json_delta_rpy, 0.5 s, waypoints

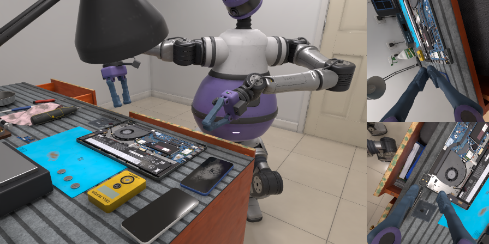R 299 -513 844, 22 18 -96, 87 -48 11, 42. L 516 -253 833, 47 -79 -39, -20 34 -92, 0. Camera 1191 -418 1126, -92 13 -38, 13 99 1

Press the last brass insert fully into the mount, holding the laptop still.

{"right": {"position": {"x": -17.0, "y": -16.0, "z": 35.1}, "rotation": {"roll": 2.9, "pitch": 5.1, "yaw": 1.9}, "grip": 1.00}, "left": {"position": {"x": -26.6, "y": 45.0, "z": 56.7}, "rotation": {"roll": 0.0, "pitch": -0.1, "yaw": -0.1}, "grip": 0.69}}
